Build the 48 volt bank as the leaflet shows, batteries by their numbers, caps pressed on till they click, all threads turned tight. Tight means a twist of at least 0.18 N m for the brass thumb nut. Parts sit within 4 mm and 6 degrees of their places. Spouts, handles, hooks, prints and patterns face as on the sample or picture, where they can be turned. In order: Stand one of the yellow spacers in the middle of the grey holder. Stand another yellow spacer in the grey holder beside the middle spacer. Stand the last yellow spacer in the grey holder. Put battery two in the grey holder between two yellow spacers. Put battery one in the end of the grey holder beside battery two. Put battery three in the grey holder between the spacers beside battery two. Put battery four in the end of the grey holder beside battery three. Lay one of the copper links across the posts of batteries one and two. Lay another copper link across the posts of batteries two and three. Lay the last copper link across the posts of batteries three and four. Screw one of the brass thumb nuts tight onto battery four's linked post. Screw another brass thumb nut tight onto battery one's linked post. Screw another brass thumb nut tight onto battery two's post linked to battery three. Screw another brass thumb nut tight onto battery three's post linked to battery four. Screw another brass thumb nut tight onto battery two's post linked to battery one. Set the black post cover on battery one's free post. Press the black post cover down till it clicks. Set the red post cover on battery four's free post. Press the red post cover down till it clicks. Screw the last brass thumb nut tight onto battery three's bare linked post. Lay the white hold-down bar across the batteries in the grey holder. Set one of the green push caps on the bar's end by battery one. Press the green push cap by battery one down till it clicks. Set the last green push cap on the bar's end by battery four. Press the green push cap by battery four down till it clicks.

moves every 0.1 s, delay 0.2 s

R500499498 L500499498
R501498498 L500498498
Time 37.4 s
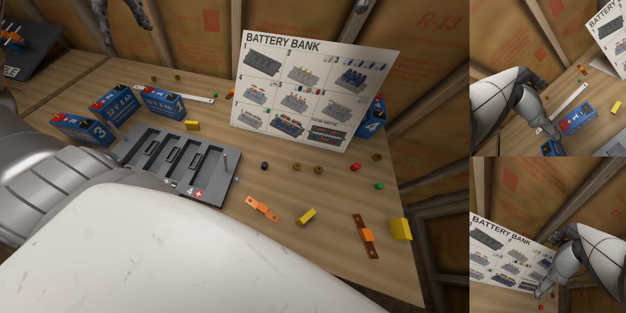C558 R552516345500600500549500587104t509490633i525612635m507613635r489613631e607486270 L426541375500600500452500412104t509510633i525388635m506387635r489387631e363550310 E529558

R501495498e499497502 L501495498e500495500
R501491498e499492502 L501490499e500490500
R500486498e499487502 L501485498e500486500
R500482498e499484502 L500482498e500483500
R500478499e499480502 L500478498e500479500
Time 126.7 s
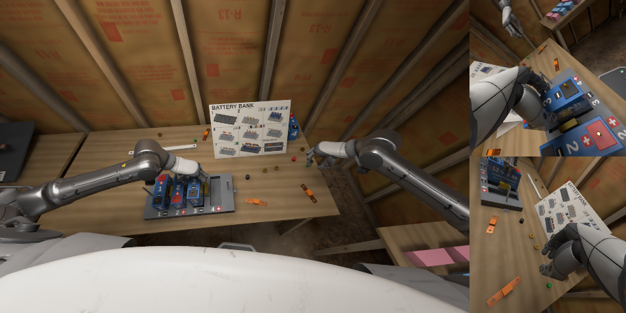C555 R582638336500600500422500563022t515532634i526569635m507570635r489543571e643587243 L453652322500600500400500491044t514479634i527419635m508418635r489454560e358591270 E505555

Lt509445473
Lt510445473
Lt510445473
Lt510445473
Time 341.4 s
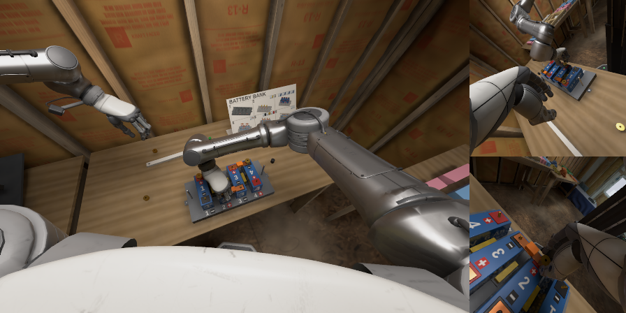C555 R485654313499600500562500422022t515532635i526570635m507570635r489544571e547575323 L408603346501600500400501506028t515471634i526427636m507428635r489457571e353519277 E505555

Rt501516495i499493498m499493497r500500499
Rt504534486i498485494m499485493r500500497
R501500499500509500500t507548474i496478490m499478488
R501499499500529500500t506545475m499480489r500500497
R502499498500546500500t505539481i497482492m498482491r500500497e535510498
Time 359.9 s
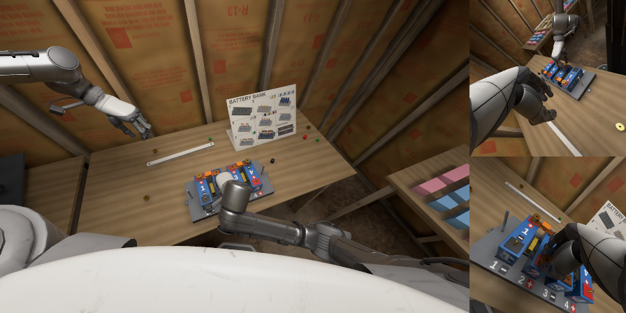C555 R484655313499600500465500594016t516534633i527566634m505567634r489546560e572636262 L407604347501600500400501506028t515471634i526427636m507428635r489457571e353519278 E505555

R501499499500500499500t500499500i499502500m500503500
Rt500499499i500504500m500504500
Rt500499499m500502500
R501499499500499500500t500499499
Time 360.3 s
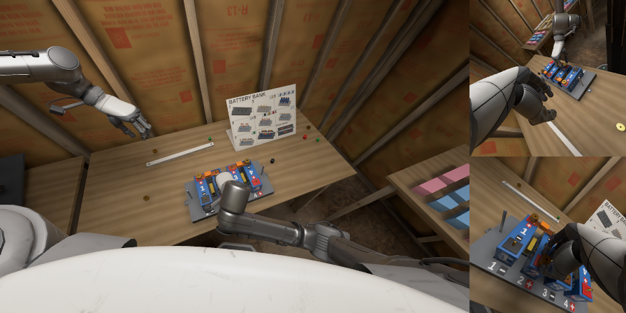C555 R484655313500600500467500594021t515532634i526569635m505569634r489546560e571636262 L407604346501600500400501506028t515471634i526427636m507428635r489457571e353519278 E505555

R501493499500492500500i500499500m500499500
R501488499500483500500e516490520
R500489499500468500500t500499501i499500500m501501500r500498505e532480532
R501495499500454500500t500498501r500497507e545468543
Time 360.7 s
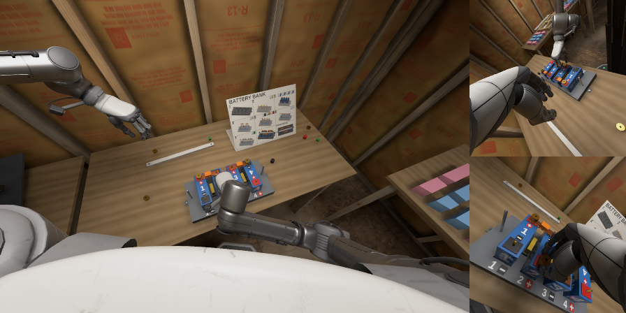C555 R484654313500600500460500591024t515531633i526571635m505570634r489546560e574634265 L407604346501600500400501506028t515471634i526427636m507428635r489457571e353519278 E505555

R502498499499447500500i500502501m502502501r500497507e548457551
R502499499499445501500t500499501r500499506
R501498498499444501500m501501501r500500504
R500498499499445501500
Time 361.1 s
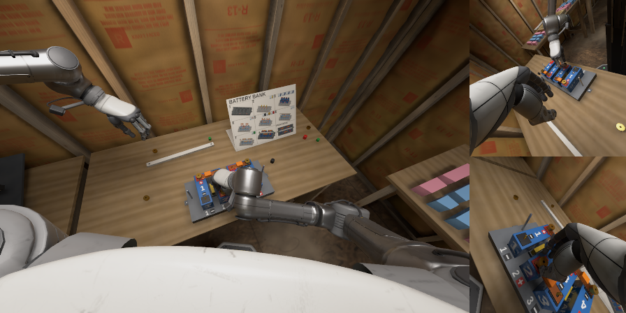C555 R484652313502600501412501548027t515529634i526572635m506572635r489543567e591618285 L407604346501600500400501506028t515471634i526427636m507428635r489457571e353519278 E505555

R500498499498445501500e498432561
R501498499498445501500r500500501
R501498500499445500500e468449545
R501498500499445500500
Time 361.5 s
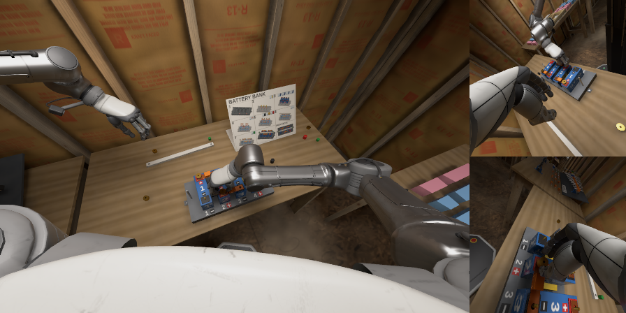C555 R484652313501600501402501481028t515529634i526572636m507572635r489543570e593598303 L407604346501600500400501506028t515471634i526427636m507428635r489457571e352519277 E505555

R500498498498445500500
R500498498498445500500
R500498498499444499500
R501498498500444499500
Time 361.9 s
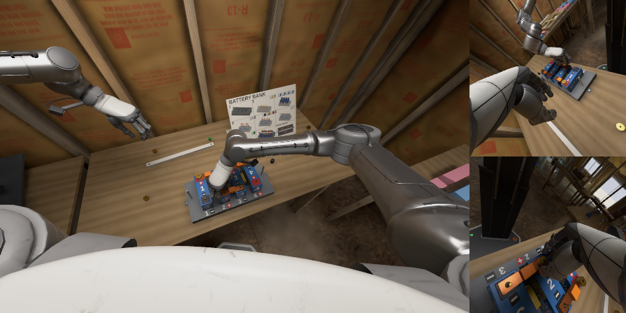C555 R484652313500600501444501417028t515528634i526572636m507572635r489543571e579581318 L407604346501600499400501506028t515471634i526427636m507428635r489457571e353519277 E505555

R501499498500444499500
R501500498500446499500
R500504498500457499500
R501509498500471499500t500502500i500497500m500498500e471497499
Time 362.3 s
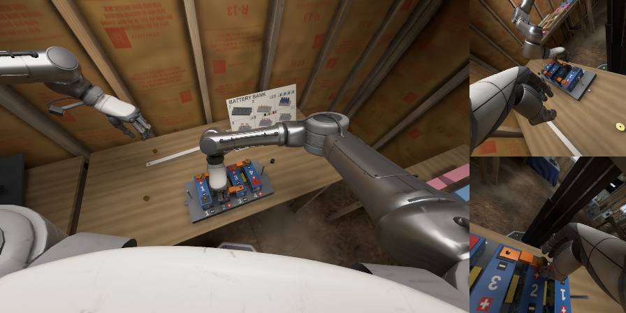C555 R484652312499600500530500405028t515529634i526572636m507572635r489543571e553576323 L407604346501600500400501506028t515471634i526427636m507428635r489457571e353519277 E505555

R502509499501485499500t501505500i500494500m500495500
R502504499t501505500i500494500m500495500
R501501499t500501500i499498500m500498500
Rt501514496i499494498m500495498r500500499
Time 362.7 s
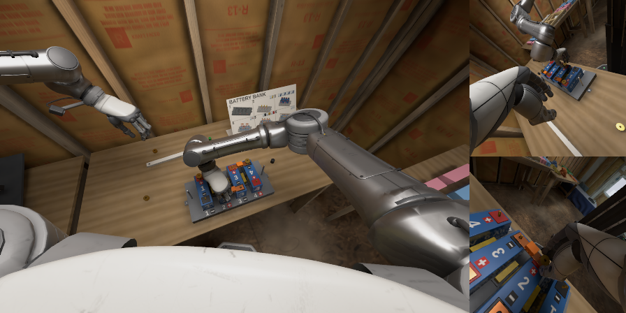C555 R485655313499600500562500421024t515530634i526570636m507570636r489543571e547575323 L408604346501600500400501506028t515471634i526427636m507428635r489457571e353519277 E505555

Rt504534486i497484494m499486493r500500497
R501499498500502500500t507550472i496475488m499477487
R501499498500519500500t507550470i496474487m499477486r500500497
R501499498500539500500t507550470i495472486m501478488r500500497
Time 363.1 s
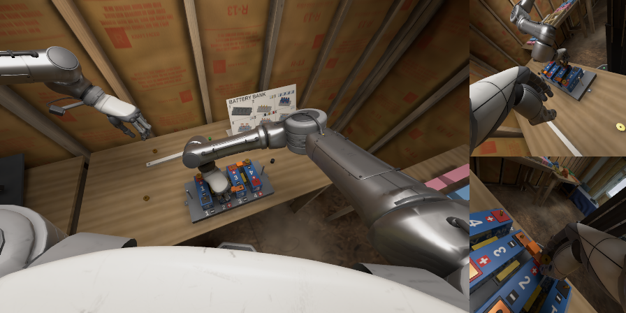C555 R484655313500600500562500422018t516533634i526566635m507567635r489543570e546575323 L408604346501600500400501506028t515471634i526427636m507428635r489457571e353519277 E505555

R502499497500550501500t506547472i496469486m505484492r500500497
R503499497500553500500t505545474i497467485m503485492r500500497e546512495
R504499498500554500500t504540478i496473489m500491495r500501497
R503499498500554501500t503535484i496478492m501496498r500501497
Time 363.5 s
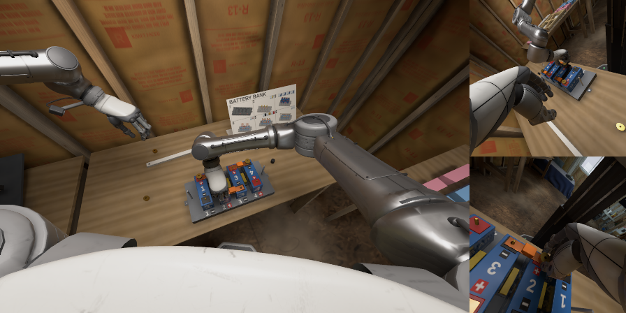C555 R484655312500600500513500401011t516537633i526568636m506558632r489543566e561580321 L408604346501600500400501506028t515471634i526427636m507428635r489457571e353519277 E505555

R503499497500554501500t501528489i494482494m502502502r500501497e553512485
R504499496500554501500t502520493i492488496m501502501r500501497
R504500495499553501500t500511497i496490497m500505502r500501497
R503500494499553501500t500505499i498492498m501507503r500501498
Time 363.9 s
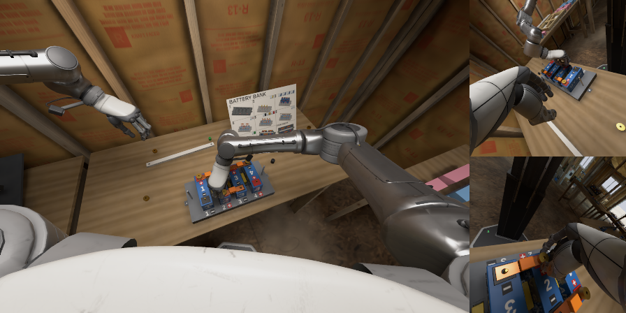C555 R484655313501600501440501420009t516537633i528570636m506556631r489544562e582584316 L408604346501600499400501506028t515471634i526427636m507428635r489457571e353519276 E505555

R502499493500553501500t499503499i498493498m501509503r500502499e532544458
R501499493500554501500t500504499r500501501e521559446
R501500493500554501500t500507498i498491498m501506503e506566439
R501500495500554501500t501515496i498491498m500496499r500500502
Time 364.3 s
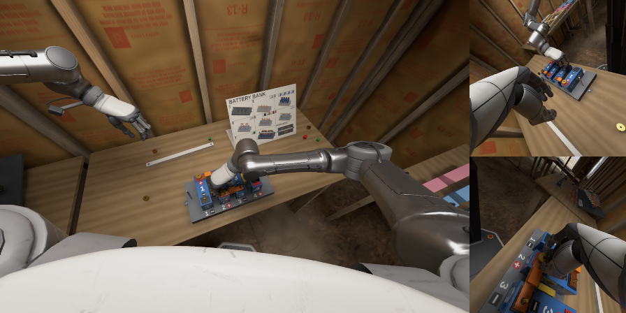C555 R484655313501600501404501474012t516536634i527570636m506557631r489546559e593594305 L407604346501600499400501506028t515471634i526427636m507428635r489457571e353519276 E505555

R500500495500554501500t503525491i498487496m499489495
R499500496501554501500t504532486i497483494m499486493
R499500496501554500500t503528488i497484494m499489494r500500499
R499500497501552500500t502523492i497486496m500493497r500500499
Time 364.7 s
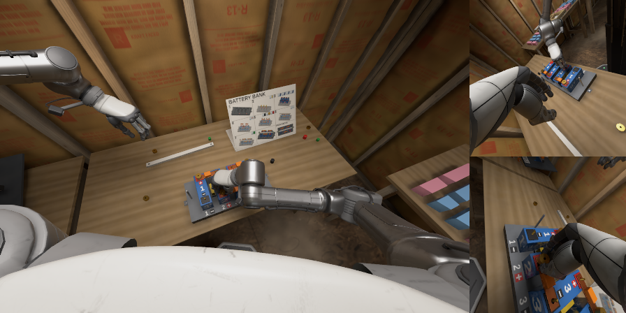C555 R484655313501600499412501548014t516535634i526568636m506562633r489546561e590620281 L407603346501600500400501506028t515471634i526427636m507428635r489457571e352519277 E505555

R498500498501537500500t501509498i499495499m500499500
R498499498501518500500t500499500i500501500m500502501r500500501e479508489
R499500499500506500500m500503501
Ri500501500
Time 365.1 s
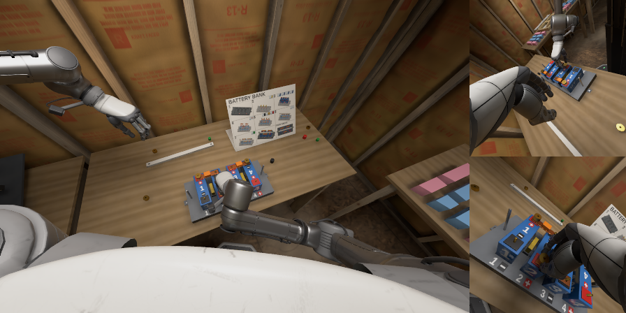C555 R484655313500600500462500592012t516535634i527568636m506558632r489546561e572635263 L407603346501600500400501506028t515471634i526427636m507428635r489457571e352519278 E505555

Rt500500499i500501500m501503501
R499499498t500499500i500503500m501504500
Rt499497500i500505500m501509501r500499502
Rt499496500i499503499m501512502r500498505
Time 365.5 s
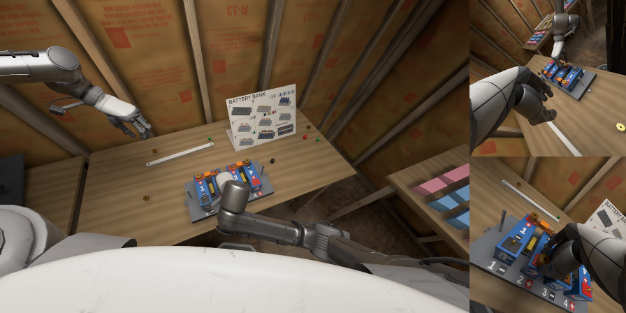C555 R484655313500600500467500594017t515532634i527570636m506561632r489547562e571635262 L407604346501600499400501506028t515471634i526427636m507428635r489457571e353519278 E505555

Rt499496500m501512502r500498507
R501496499500495500500t500498500m500505502r500498506
R501489499500488500500t500501500m500500501r500499504
R501488499500475500500i500499500r500499503
